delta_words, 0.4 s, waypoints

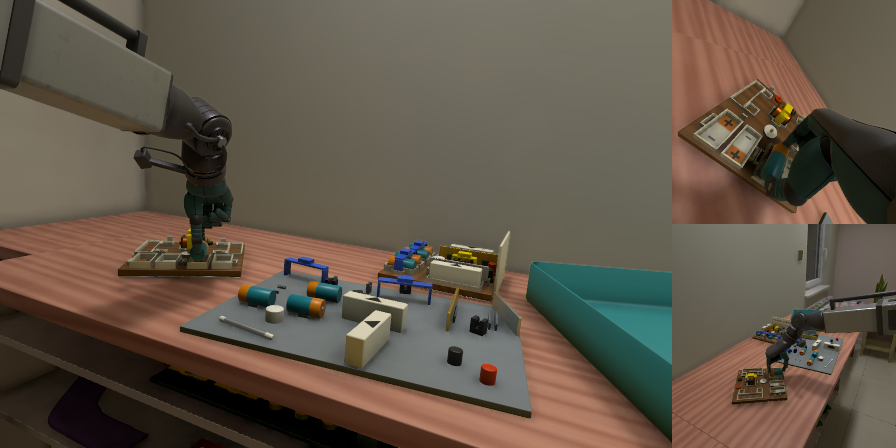R -234 186 749, 0 100 -1, -19 1 98, 24, tips 15 16 122, 14 76 123, 7 33 70, -8 28 64, -17 31 57. Base. Camera 244, 1 18 98, 100 -6 0

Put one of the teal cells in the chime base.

R right 1 down 2 away 2 close 15t501516497i503482498m500500501r500500499l501500501 B500500500
